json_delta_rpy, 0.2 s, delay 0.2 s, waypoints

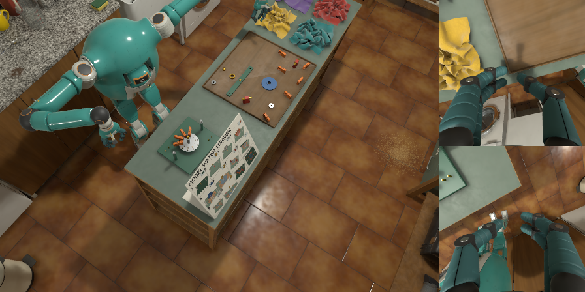R 387 -312 175, 1 0 -100, -18 -98 -1, 30, tips 0 -24 146, 12 23 147, -12 23 147. L 267 760 153, 0 -2 -100, -10 -99 2, 16, tips 0 17 145, 12 -16 147, -12 -16 147. Base. Camera 1165 -418 1520, -29 30 -91, 68 74 2

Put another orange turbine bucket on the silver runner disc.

{"right": {"position": {"x": 0.1, "y": -0.6, "z": -0.2}, "rotation": {"roll": -0.5, "pitch": -0.1, "yaw": 0.0}, "grip": 0.23, "thumb": {"thumb_x": 0.0, "thumb_y": -0.1, "thumb_z": 0.0}, "index": {"index_x": 0.0, "index_y": 0.1, "index_z": -0.1}, "middle": {"middle_x": 0.0, "middle_y": -0.2, "middle_z": -0.1}}, "left": {"position": {"x": -5.7, "y": 22.7, "z": -0.1}, "rotation": {"roll": 0.5, "pitch": -0.2, "yaw": 2.9}, "thumb": {"thumb_x": 0.0, "thumb_y": -0.8, "thumb_z": -0.1}, "index": {"index_x": 0.0, "index_y": 0.4, "index_z": -0.1}, "middle": {"middle_x": 0.0, "middle_y": -0.1, "middle_z": 0.0}}, "base": {"forward": 0.0, "left": 0.2, "turn_left": 0.0}}
